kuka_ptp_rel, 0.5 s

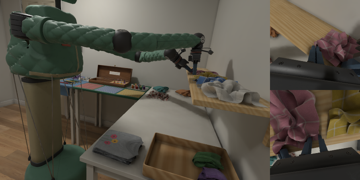R joints 85 -6 -72 41 -112 95 45, 1010 184 1113, 9 0 -100, 0 -100 0, 22. L joints 72 42 -71 96 -160 85 78, 987 302 1117, 75 40 -53, 47 -88 0, 2. Torso joints 751. Base. Camera 931 -849 1213, -29 92 -25, 94 32 8

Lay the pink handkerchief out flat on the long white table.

R: PTP_REL {A1 -0.16, A2 -0.18, A3 -0.11, A4 -0.42, A5 -0.05, A6 -0.28, A7 -0.20}
L: PTP_REL {A1 0.02, A2 -0.06, A3 0.01, A4 -0.21, A5 0.05, A6 -0.12, A7 -0.08}
L: GRIP(0.0)
